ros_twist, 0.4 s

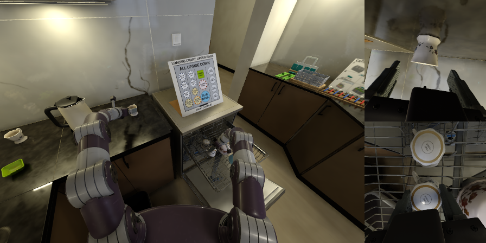R 598 -249 626, 12 33 -94, 65 -74 -18, 54. L 719 387 933, 87 -11 -48, 12 99 -1, 94. Base. Head 0 43. Camera 27 0 1464, 73 0 -68, 0 -100 0

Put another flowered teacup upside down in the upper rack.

right_twist: {linear: {x: -0.001, y: -0.002, z: -0.025}, angular: {x: 0.00, y: 0.00, z: 0.00}}
right_gripper: {position: 0.044}
left_twist: {linear: {x: 0.000, y: 0.000, z: 0.000}, angular: {x: 0.00, y: 0.00, z: 0.00}}
left_gripper: {position: 0.094}
cmd_vel: {linear: {x: 0.000, y: 0.000}, angular: {z: 0.000}}
head: {pan: 0.00, tilt: 0.00}
